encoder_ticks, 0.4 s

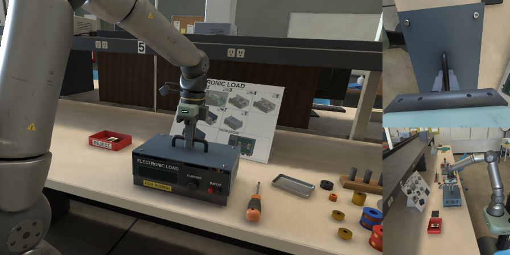R joints 15 11 -7 106 2 63 -112, 456 -164 125, -1 0 -100, 100 -1 -1, 12. Torso joints 442. Base. Camera -194 -362 388, 91 28 -30, 31 -95 6
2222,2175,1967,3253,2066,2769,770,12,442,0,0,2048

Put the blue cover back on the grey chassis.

2225,2180,1967,3246,2067,2773,766,0,442,0,0,2048
